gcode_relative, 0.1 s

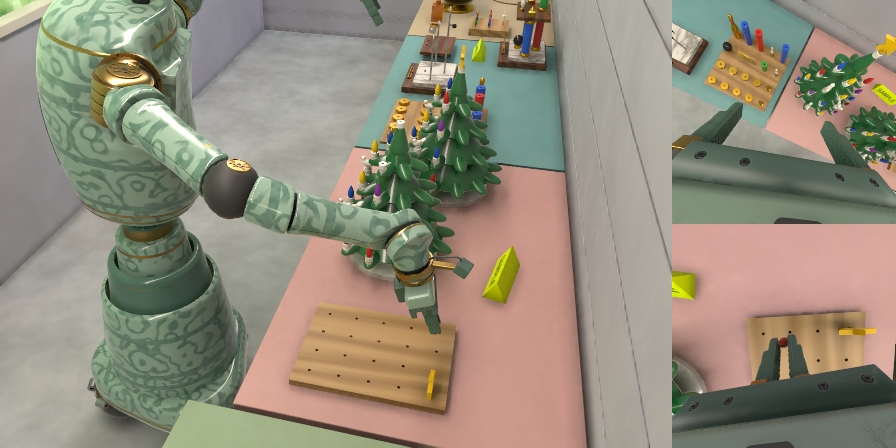R 626 -500 81, 32 -4 -95, -15 -99 -1, 12. L 599 278 404, 50 -4 -87, -6 -100 1, 110. Base. Camera 399 -1304 901, 5 81 -59, 100 -6 -1

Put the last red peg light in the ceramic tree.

T1 G91 G1 X-8.7 Y14.2 Z14.6 A0.0 B0.4 C2.8 S6.1
